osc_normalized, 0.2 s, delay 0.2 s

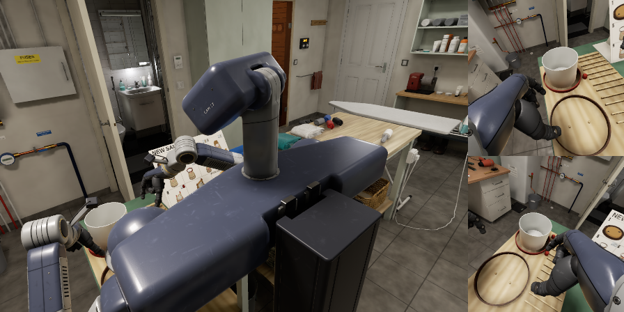R 486 98 1133, -7 37 -92, 98 18 0, 47, tips 15 4 124, 15 89 126, 6 44 74, -10 40 66, -22 39 60. L 453 291 1082, 7 -39 -92, -99 -17 0, 47, tips 15 -4 125, 15 -89 125, 7 -44 74, -10 -40 66, -21 -39 60. Base. Camera -262 292 1645, 72 -53 -45, -61 -79 -4

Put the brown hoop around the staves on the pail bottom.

[0.003, -0.021, 0.000, 0.005, 0.001, 0.000, 0.02, 0.000, 0.000, 0.000, 0.000, 0.000, 0.000, 0.000, 0.000, 0.000, 0.000, 0.000, 0.000, 0.000, 0.000, 0.000, 0.003, -0.020, 0.004, 0.005, 0.001, 0.000, 0.01, 0.000, 0.000, 0.000, 0.000, 0.000, 0.000, 0.000, 0.000, 0.000, 0.000, 0.000, 0.000, 0.000, 0.000, 0.000, 0.000, -0.005, -0.002]
